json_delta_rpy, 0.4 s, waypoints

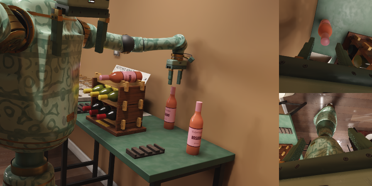R 277 -269 451, -9 12 -99, -48 -88 -7, 110. L 458 642 261, 0 0 -100, -65 -76 1, 55. Base. Camera 524 -883 495, -16 97 -20, 98 18 9

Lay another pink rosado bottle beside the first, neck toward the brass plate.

{"right": {"position": {"x": 0.3, "y": 0.2, "z": 0.0}}, "left": {"position": {"x": 0.0, "y": 0.2, "z": -65.0}, "rotation": {"roll": 0.0, "pitch": -0.1, "yaw": 0.0}}, "base": {"forward": 0.1, "left": 0.1, "turn_left": 0.0}}
